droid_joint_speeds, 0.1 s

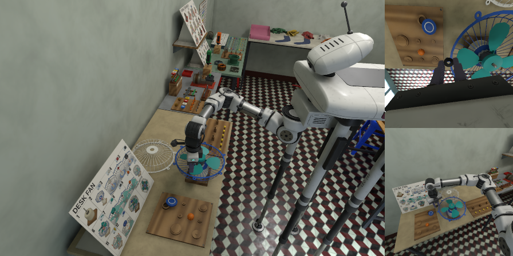R joints 34 99 -84 103 -80 93 -113, 711 156 188, 0 0 -100, 6 -100 0, 22. Torso joints 649. Base. Camera 732 970 1044, -1 -79 -61, -100 -2 5

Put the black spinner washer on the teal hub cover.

[0.56, 0.07, 0.24, 0.38, 0.17, 0.12, -0.13, 1.00, 0.000, 0.000, 0.000, 0.00]
